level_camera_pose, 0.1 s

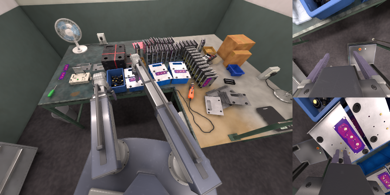R -84 688 671, 1 100 -1, 49 0 87, 13. L -303 688 462, 0 100 0, 99 0 -11, 80. Camera 1624, 0 83 56, 100 0 0
R479672418501600499549500587013 L424672365500600500599500489080

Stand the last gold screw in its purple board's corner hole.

R479672419500600500551500586013
